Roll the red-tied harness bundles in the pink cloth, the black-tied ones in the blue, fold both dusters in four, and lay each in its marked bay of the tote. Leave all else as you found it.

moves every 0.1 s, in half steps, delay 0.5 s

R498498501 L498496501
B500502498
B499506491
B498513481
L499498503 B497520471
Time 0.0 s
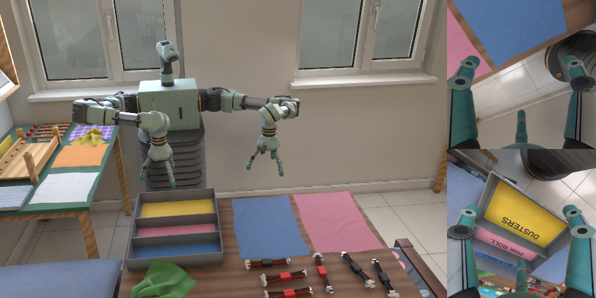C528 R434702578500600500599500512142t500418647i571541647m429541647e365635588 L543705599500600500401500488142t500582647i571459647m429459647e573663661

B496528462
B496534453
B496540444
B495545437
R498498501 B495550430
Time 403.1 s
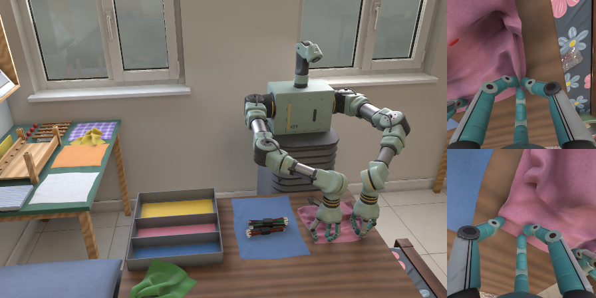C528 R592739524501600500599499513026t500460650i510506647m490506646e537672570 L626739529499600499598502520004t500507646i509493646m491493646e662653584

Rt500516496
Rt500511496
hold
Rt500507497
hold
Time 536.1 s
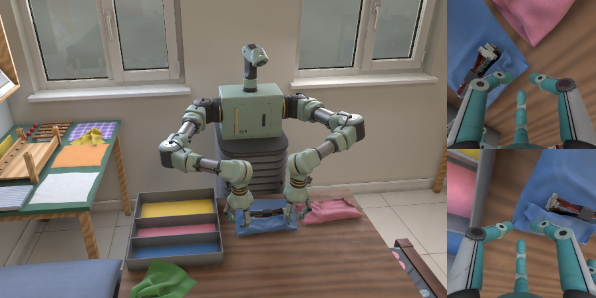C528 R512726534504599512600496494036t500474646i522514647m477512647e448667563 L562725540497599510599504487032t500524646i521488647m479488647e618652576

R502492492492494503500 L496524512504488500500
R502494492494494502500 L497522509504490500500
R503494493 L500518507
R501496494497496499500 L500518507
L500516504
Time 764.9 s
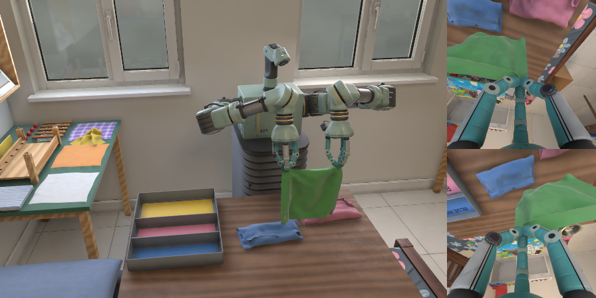C528 R560666531504596471580480444001t500495647i508505646m492507647e492636567 L607666537504595471564520574001t500505648i508493648m493493648e656628594

B500525500
B500513500
hold
hold
hold
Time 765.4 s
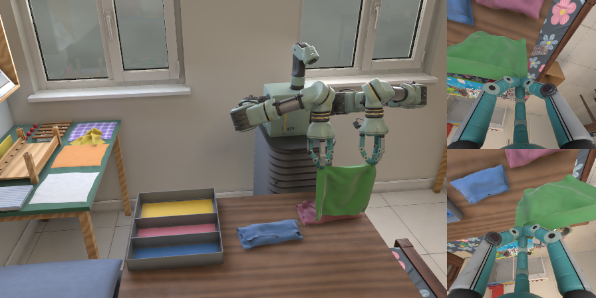C528 R584666534503596471580480444001t500495647i508505646m492507647e518636570 L631666540503595470564521574001t500505648i508493648m493493648e683628597

hold
hold
hold
hold
hold
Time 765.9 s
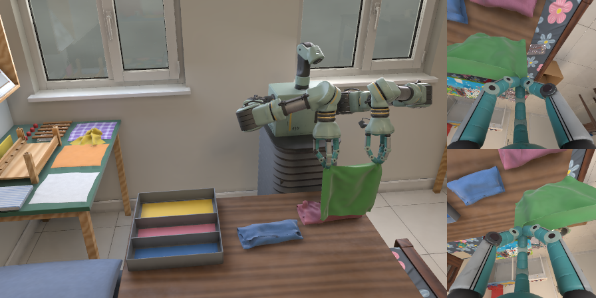C528 R586666534504596471580480444001t500495647i508505646m492507647e522636571 L633666540504595471564520574001t500505648i508493648m493493648e686628598

R498498489 L498498489
R501498476 L504498476
R504502455 L509502454
R505504437 L513504439
R506508427 L516508428
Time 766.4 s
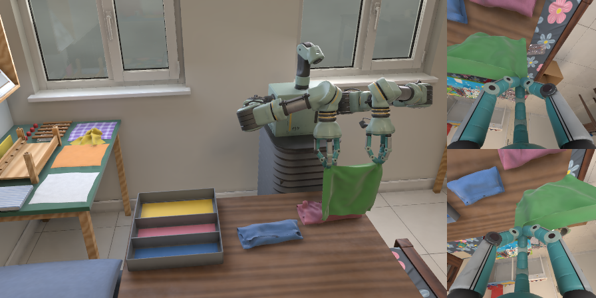C528 R586666534504596471580480444001t500495647i508505646m492507647e522636571 L634666540504595471564520574001t500505648i508493648m493493648e686628598

R506510425 L515510424
R507514426 L514514425
R507516429498500501500 L513518428
R507518429 L512522430
R506522432496500500500 L509524432497498499500
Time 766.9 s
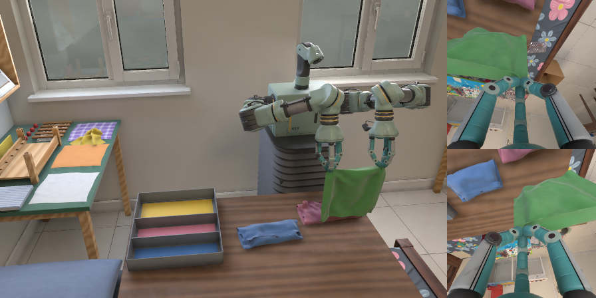C528 R587667525504596471580480444001t500495647i508505646m492507647e526636570 L635667532503596471564520574001t500505648i508493648m493493648e683629596

R506528435493500500500 L508528435494498499500
R505536437 L508536438493500500500
R504544440492500498500 L507542441492500498500
R505548445492500498500 L507548444490500499500
R503546453493500500500e535528499 L506544454
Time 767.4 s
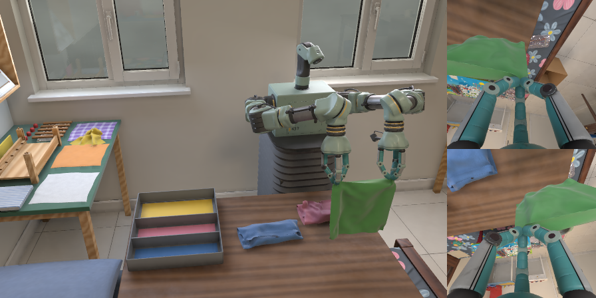C528 R589671509503596471580480444001t500495647i508505646m492507647e535638569 L638671516503596471564520574001t500505648i508493648m493493648e675632591

R503538465493500500500 L505538463493500500500
R501524480 L503522479
hold
hold
hold
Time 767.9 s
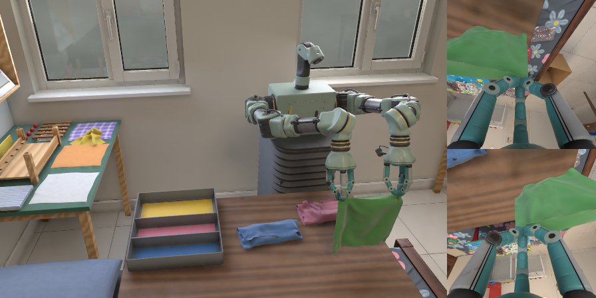C528 R590680498504594467580477445001t500495647i509505646m492507647e542643568 L640680504504594467564524573001t500505648i508493648m493493648e668638586

hold
L500498504
hold
hold
R497504507 L500504507502500499500
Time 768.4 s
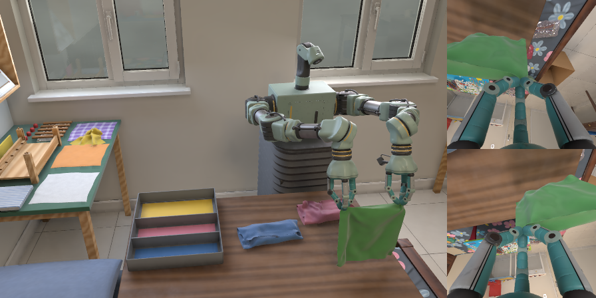C528 R591682496504594465580476446001t500495647i509505646m492507647e543645568 L640682502504594465564525573001t500505648i508493648m493493648e667641585

R497512509501500502500 L499512510
R496524512503500501500 L497524514504500500500
R496532517506500501500 L497534518506500501500
R497538521507500500500 L497538521507500500500
R495540525507500500500 L497540525507500500500
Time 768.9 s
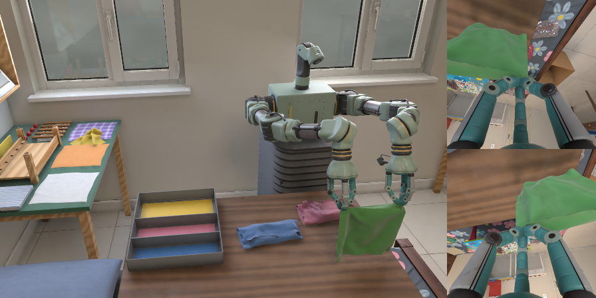C528 R591682496504594465580476446001t500495647i509505646m492507647e543645568 L640682502504594465564525573001t500505648i508493648m493493648e667641585

R497538528507500500500 L497538525507500500500
R495536529508500502500 L497536528508500502500
R494534532508500502500 L496534531508500502500
R494534535510500501500 L496532534510500501500
R495532537510500501500 L496530538510500501500
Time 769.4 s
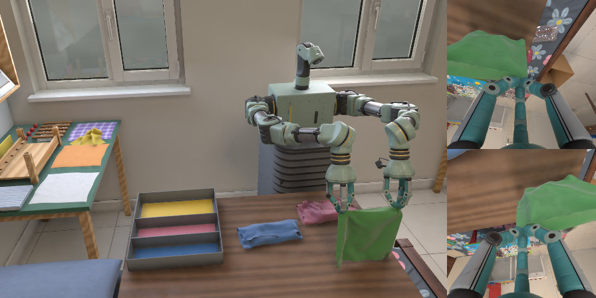C528 R590688498504595468580478445001t500495647i509505646m492507647e541648567 L640689504504595468564522573001t500505648i508493648m493493648e670644585

R493532538510500501500 L496530538510500501500
R494530539510500501500 L495530541510500501500
R494528542510500501500 L495530541510500501500
R494526542510500501500 L495528541510500501500
R493526540510500501500 L495526541510500501500
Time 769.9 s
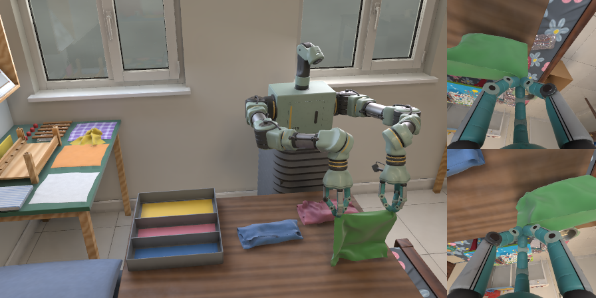C528 R590696504503596474581482444001t500495647i509505646m492507647e536653566 L639696510503596474564518575001t500505648i508493648m493493648e673647586

R493526540511500502500 L495526541510500501500
R494526542511500502500 L495526541510500501500
R494524542511500502500 L496526543511500502500
R494524542510500501500 L496524543511500502500
R494524542511500502500 L495522544511500502500
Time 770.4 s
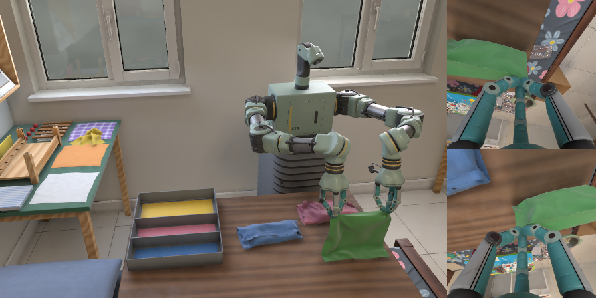C528 R589702511503598480581486443001t500495647i509505646m492507647e532656566 L638702517502598480564514576001t500505648i508493648m493493648e677650587

R494524542511500502500 L495522544512500500500
R494522542511500502500 L495522544512500500500
R494520542510500501500 L495522544512500500500
R493516538510500501500 L495516537510500501500
R496512531 L496512531
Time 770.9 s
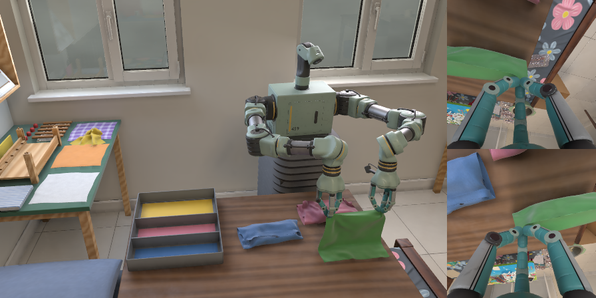C528 R588708520501599488581492442001t500495647i509505646m492507647e529659566 L637708526501599488564509577001t500505648i508493648m493493648e681653588

R497506521506500501500
L499502513503500501500
hold
hold
hold
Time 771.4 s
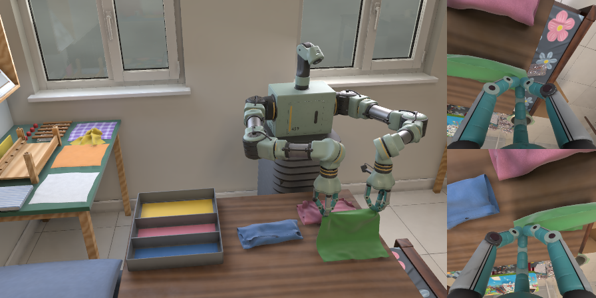C528 R587712527500600494581496442001t500495647i509505646m492507647e526662566 L636712533501600494564504577001t500505648i508493648m493493648e683655589

hold
R500498507 L501498509
R501498516 L502498518
R501498528502500499500 L502498532502500499500
R501498535 L501498542503500501500
R502498539504500500500 L501498547
R502498539 L501498547503500501500
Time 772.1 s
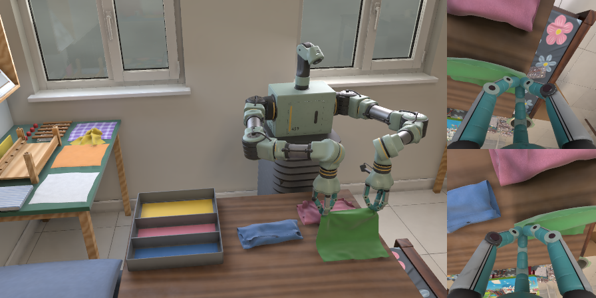C528 R587712528500600495581497442001t500495647i509505646m492507647e526662566 L636712534500600495564504577001t500505648i508493648m493493648e683656589

R502498539506500501500 L500498545504500500500
R499500539 L498498544
R499500539 L498500542506500501500
R496502538503500501500 L497500540
R497504535503494501500 L496504538504506500500
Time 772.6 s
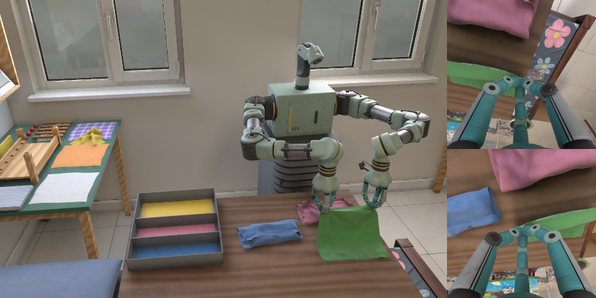C528 R587712533500600496581497442001t500495647i509505646m492507647e524663566 L636712540500600496564503577001t500505648i508493648m493493648e688656591

R494506535503488501500 L497506535503512501500
R493514533503478501500 L496514534502522499500
R491522530503472501500 L495522529502528499500
R492524524502472499500 L495524525500528500500
R493522519500476500500 L495522518500524500500
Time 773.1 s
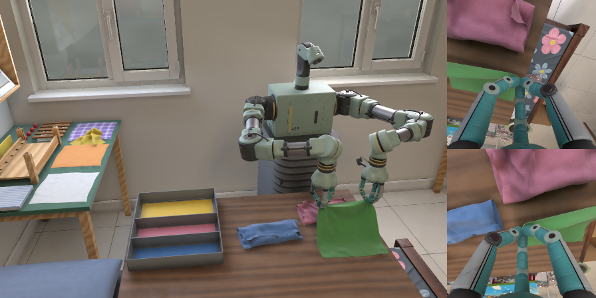C528 R587712540500600498581499442001t500495647i508505646m492507647e522664567 L636713548500600499564501577001t500505648i508493648m493493648e691657593

R494514513 L496514512
R497506509500492500500
R498500504
hold
hold
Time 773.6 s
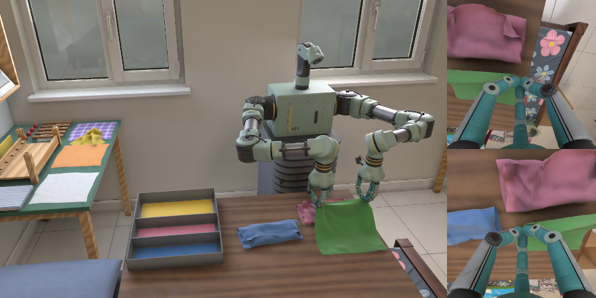C528 R586717546500600500589500455001t500495647i509506646m493507647e519667567 L635717554500600500575501566001t500505648i508493648m493493648e693659594

hold
R497498499500492500500 L500496500500508500500
R498498497500484500500 L500496496500516500500
R497498492500472500500 L499496491500528500500
R497498488498464501500 L500498486500536500500
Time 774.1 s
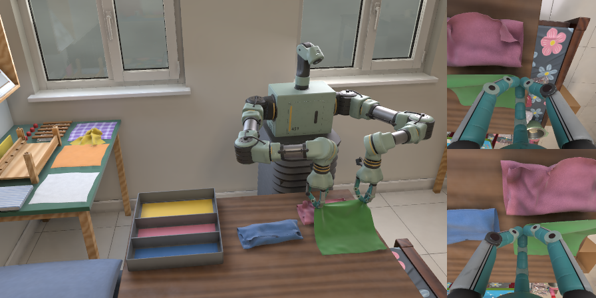C528 R586718547500600500591500459001t500495647i509506646m493507647e519667567 L635718555500600500577501563001t500505648i508493648m493493648e693659595

R496498486498456501500 L500498481500544500500
R496498483498454501500m528482475 L500498478499548498500
R497496481500452500500m524486479 L499496477499550498500
R496496479500452500500 L501496476499550498500
R495498477500450500500 L502496473499548498500
R494498475500450500500 L502498473500548500500
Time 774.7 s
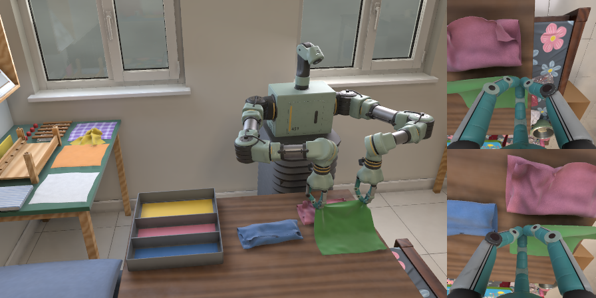C528 R586718545500600500597500478000t500495647i509506646m496502644e519666567 L634718552499600500589501547002t500505648i508493648m493492648e692658594

R494500473498450501500 L501498471500550500500
R496500472498452501500 L502500470500550500500
R497500469498452501500 L503500467499550498500
R497502469501452502500 L503502467499548498500
R498502471501458502500 L502502470499542498500
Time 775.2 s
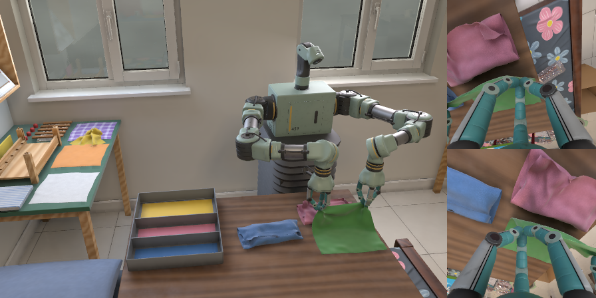C528 R585718541500600500600500507000t500495647i508507647m496503645e520663567 L634718547499600500598501519002t500505648i507491648m493492648e689656592

R498502478500466500500 L502500477499532498500
R499500487 L502500485499520498500
hold
R496496498498496501500
hold
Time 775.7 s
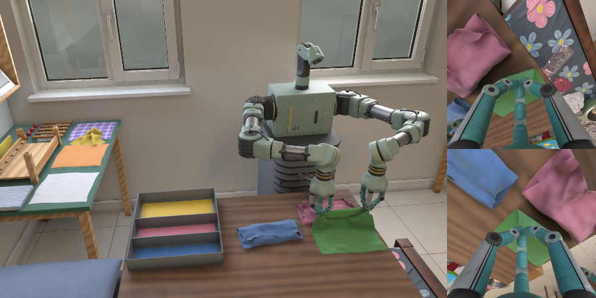C528 R585719534500600501592500539000t500495647i508508647m495503645e522661567 L634719541500600500599501485002t500505648i503488646m493493648e685655590

hold
R497498502
R497500499 L502496499498502501500
R498500494498498501500 L502498492
R499502484497496499500 L504500483497506499500
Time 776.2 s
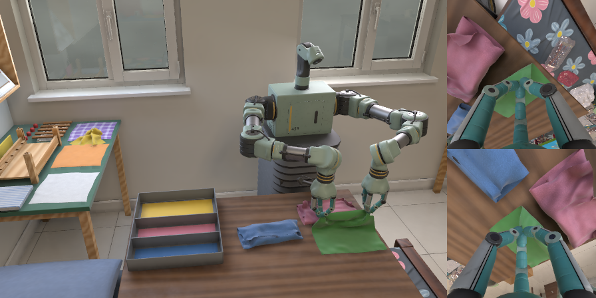C528 R586719533500600500589500545000t500495647i508508647m495503645e523660567 L635719539500600500598500479002t500505648i502488646m492493648e684654589

R501502476496492500500 L504502473496506498500
R499504469496492500500 L503504467496510498500
R500506467496490500500 L502506463494510499500
R501508464496490500500 L503508460494510499500
R502510466493490500500 L504510462494510499500
R502512466493490500500 L504512462493510497500
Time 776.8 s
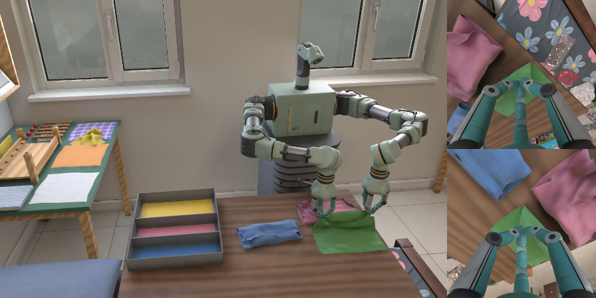C528 R586719531500600499588500547000t500495647i508508647m495503645e524660566 L635719537500600499597500477002t500505648i502488646m492493648e683655589

R501514468493492500500 L503514465493508497500
R501516468493492500500 L503516465492508498500
R501518468491494501500 L503518465492506498500
R501522468491494501500 L504520466492506498500
R499524469491494501500 L504522466492506498500
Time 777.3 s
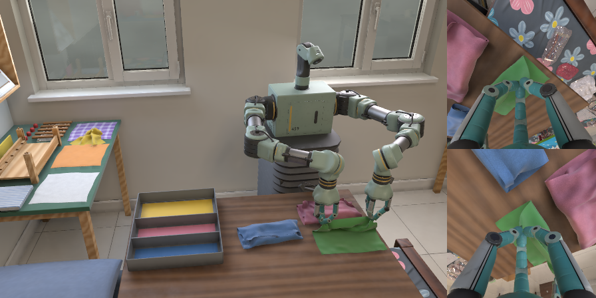C528 R587721524501600496585502552000t500495647i507508647m495503645e528661566 L635721529500600496596499471002t500505648i502488646m492493648e679656587

R501526471491494501500 L504524469492506498500
R500526474493494500500 L505526471492504498500
R501528476493496500500i477481478 L504528473492504498500
R499530477493498500500 L504530476492502498500
R500528481493500500500 L503528479492502498500
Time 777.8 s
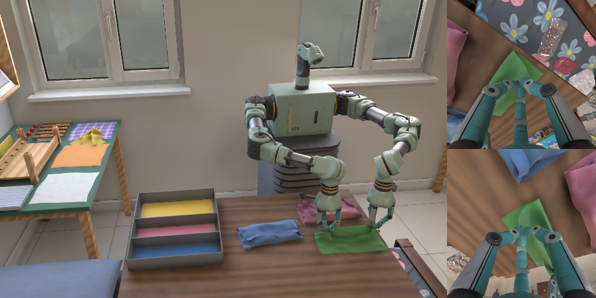C528 R588725517501600491582504557000t500495647i506508646m495503645e531663566 L636726521501600491594497466002t500505648i502488646m492493648e675659585

R500524486 L502524485
R501516490494500499500 L502516489
R500508496497500499500 L501508494497500499500
hold
hold
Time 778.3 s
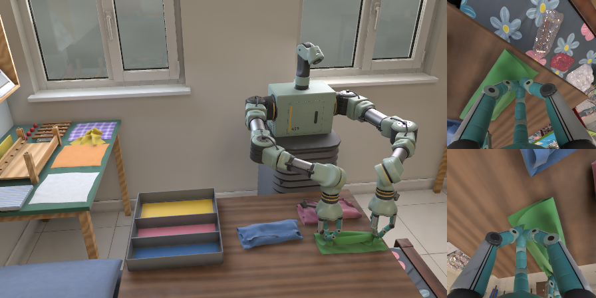C528 R588731512501599487581507558000t500495647i502508644m494502645e534667566 L637732516501599486593494464002t500505648i502488646m492493648e672663584

hold
hold
R498500501 L501498502
R497502499 L501500497
R496506498 L503504493497500499500
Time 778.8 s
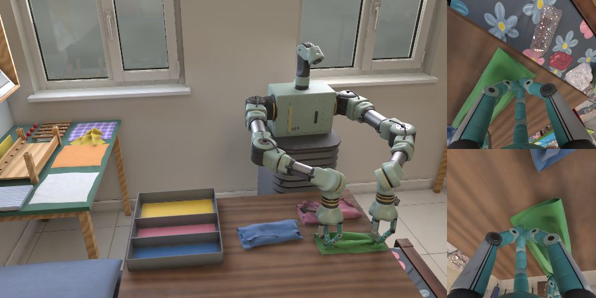C528 R588733510502599485581507558000t500495647i502508644m494502645e534669566 L637733514501599485593493465002t500505648i502488646m492493648e671665584

R495506496 L504508488
R497506495 L505508490
R497504495 L505506490497500499500
R499502498i478481479m527487478
hold
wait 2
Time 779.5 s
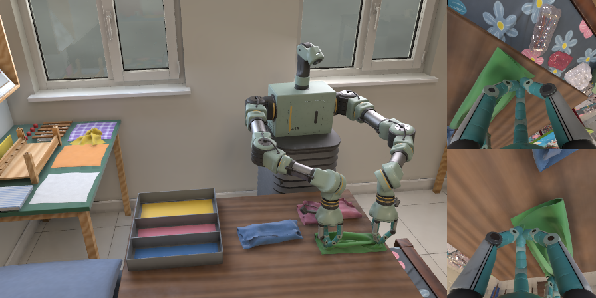C528 R587735509501599485581507558000t500495647i502507644m494501645e535670566 L637735513502599484593493465002t500505648i502489646m492493648e670666584

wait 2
Ri478483480m526487479 Li488514491
R498496501t500516488i486488487m518492486 L501496502t500492494i494511494m510508492
R497496499t500496497i503498498m501502497 L502496499497500499500t500507498i506503499m497501497
R496496498497500499500t500487500i516505502m488509502 L503496498t500516499i515498500m489496499
R497496495t500484500i517506503m487510503 L505496497t500517499i518497501m487494499
R497496495i514504503 L505496497497500499500t500513500i514497502m489494501
R496496493 L505496497497500499500t500505500i507499501m495497501
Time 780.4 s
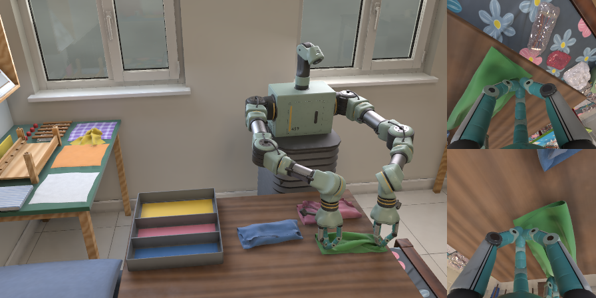C528 R587735509501599485581507558000t500495647i502507644m494501645e535670566 L638735511502599483593492465002t500505648i502489646m492493648e670666583

R495496496 L505496497
R496496498497500499500m499501500 L503496498497500499500
R497494499 L503496498497500499500t500499500
hold
R498496501
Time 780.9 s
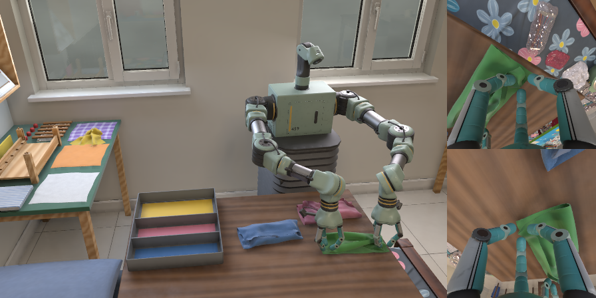C528 R587735507502599484581508558026t500478647i518511646m482510646e535670566 L638735510502598482593492465029t500523646i519488646m481489646e670666583

L499496503
hold
hold
R498490501 L501490502
R496482498 L503482501497500499500
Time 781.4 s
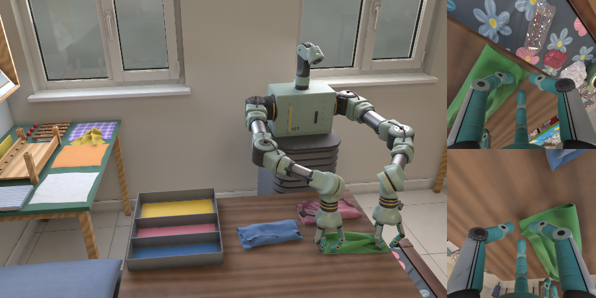C528 R586735506502599483581508557029t500477646i520511647m480511647e535670566 L639735509502598480593491465030t500523646i520488647m480488647e670667584

R494470494 L504472500
R492464495 L506464498496500500500
R492460498 L506458501
R489460502 L505454504
R490460506 L504452509500500500500
R489460509501500502500 L501454513502500499500
R490462514503500501500 L502454518
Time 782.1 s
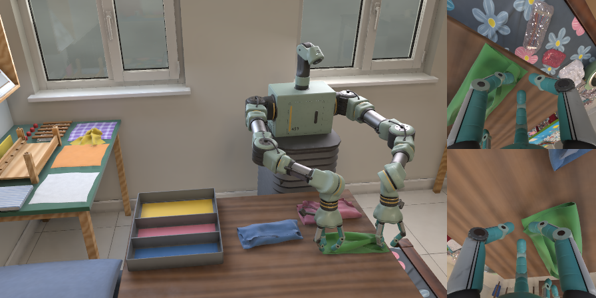C528 R586731505502599483581508558029t500477646i520511647m480511647e535668566 L640731509502598479593490465030t500523646i520488647m480488647e671665584

R490466518 L500456522503500501500
R493470519503500501500 L499462524503500501500
R495478518 L497468521
R496486512 L498480515
hold
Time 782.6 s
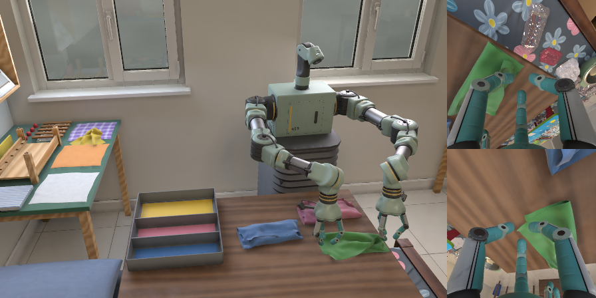C528 R584724506502599484581508558029t500477646i520511647m480511647e533663566 L641723510502598479593490465030t500523646i520488647m480488647e673659585

R499496506 L500494504
hold
hold
hold
R495496503 L497496502
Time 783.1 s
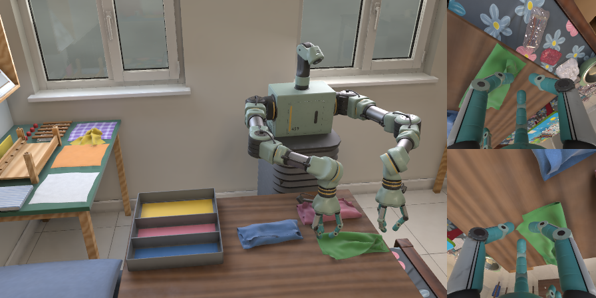C528 R583721508501599485581508558029t500477646i520511647m480511647e531661566 L640719513502598480593491465030t500523646i520488647m480488647e676656586

R491496504 L491496501500502500500 B500500503
R481496503502502499500 L482498497 B500500507
R473498503502504499500 L472498494500504500500 B500500511
R463498505500506500500 L464498492500506500500 B500500514
R454498506500508500500 L455498489500508500500 B500500517
R445498507500510500500 L446496487500510500500 B500500520
R439496506500512500500 L440496484500512500500 B500500522
R435496506500512500500 L437496483500512500500 B500500523
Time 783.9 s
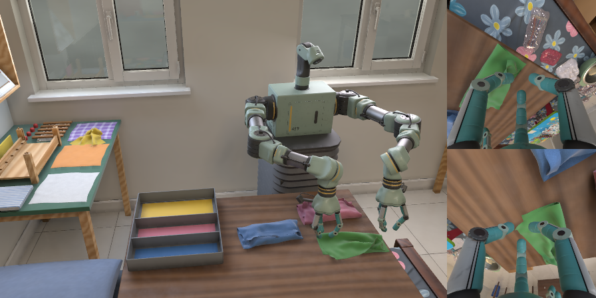C528 R584721508501599485581508558029t500477646i520511647m480511647e531661565 L641718513502598480593491465030t500523646i520488647m480488647e675656586

R432496505500512500500e447510506 L434498483500512500500 B500500524
R429498505500512500500 L432498482498512501500 B500500524
R429498505500512500500 L432498482498512501500 B500500524
R432498505500512500500 L433498484498512501500 B500500523
R435498506500512500500 L436498486499512498500 B500500522
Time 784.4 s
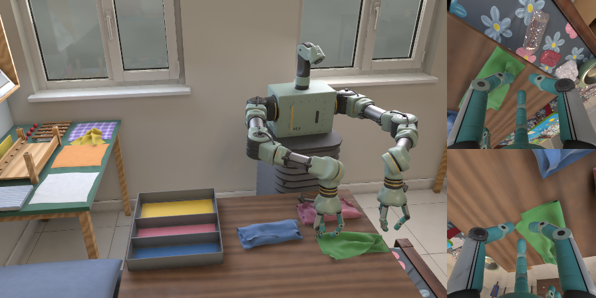C528 R585721508502599485581507559029t500477646i520511647m480511647e529661562 L642718514502598481594491466030t500523646i520488647m480488647e672656589

R442498506500510500500 L442498487499510498500 B500500520
R448498505500510500500 L449496487499508498500 B500500518
R456498505 L459496491500506500500 B500500515
R466496505500506500500 L467496493500506500500 B500500511
R476496503 L477498498 B500500507
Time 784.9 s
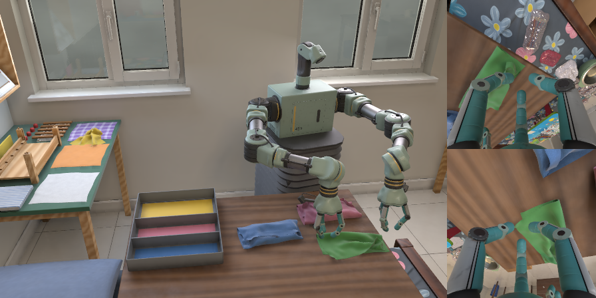C528 R585721508502599485581507559029t500477646i520511647m480511647e526662558 L642718514502598480594491466030t500523646i520488647m480488647e666657592

R486496504 L487498499
hold
hold
hold
hold
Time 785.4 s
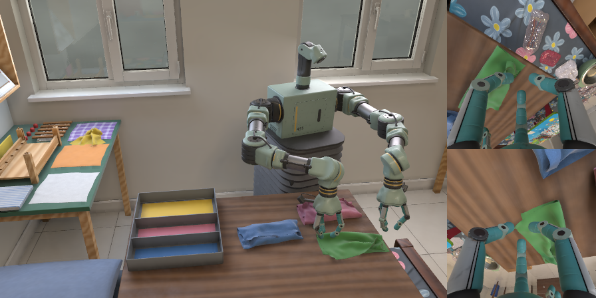C528 R584721508502599485581507558029t500477646i520511647m480511647e524662557 L642718513503598481594491466030t500523646i520488647m480488647e661657593

R504500500501494502500t500496500i503502500m497502500 L500500507500502500500t500502500i502499500m498499500
R508504497503486501500 L497504509500506500500
R515512493504474502500t500497500 L494510513499510498500
R519516488507466503500 L493514514501514497500
R522520486508460505500 L492518517500516496500
R525520484508456505500 L490518518501518497500
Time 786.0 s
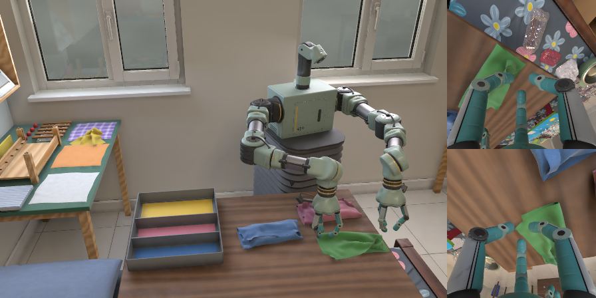C528 R583721508502599485580507559032t500475646i521512647m479512647e523662557 L641719513503598481593491465032t500524646i521488647m479488647e660658593

R525522484508456505500 L490520518500518496500
R525522484508456505500 L489520516501518497500
R524522485508456505500 L489520516500518496500
R524520485508456505500 L489520516501518497500
R524520485508456505500 L489520516501518497500
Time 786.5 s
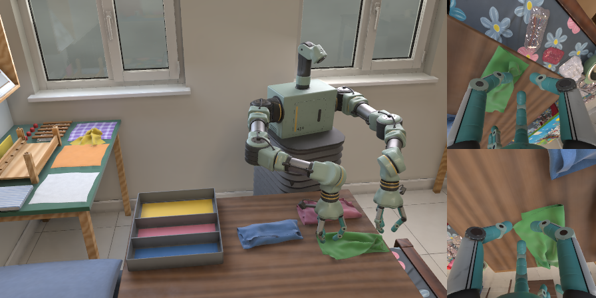C528 R587725506503600491564505577036t500473647i523513647m477513647e529662556 L639722515503598480589489456034t500525646i522487647m478487647e662659593

R525520487508456505500 L489518516501518497500
R521516489505462504500 L491516515501516497500
R516512492504470502500 L491512513499512498500
R509506496501482502500 L495506510499508498500
hold
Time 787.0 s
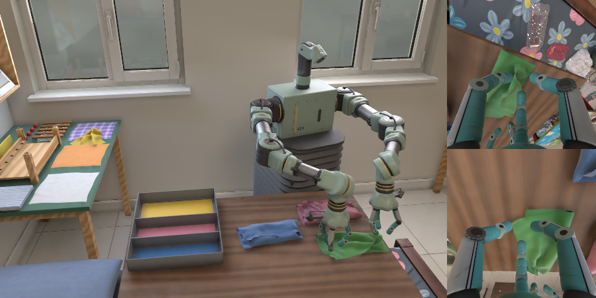C528 R592730502501600497539502592036t500473647i523513647m477513647e541664555 L637726517503598480583487446034t500525646i522487647m478487647e664661594

R502498503500496500500
R500498504
hold
hold
hold
